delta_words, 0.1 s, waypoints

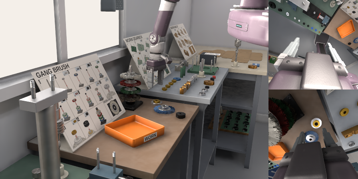R 109 388 1389, -1 100 1, 70 0 71, 62. L -44 8 626, 0 100 0, 11 0 99, 94. Base. Camera 497, 0 29 96, 100 -1 0

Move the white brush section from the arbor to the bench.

R left 30 up 90 near 20 ccw 3 tipright 1 L left 1 up 1 near 1 tipaway 0 B500500500
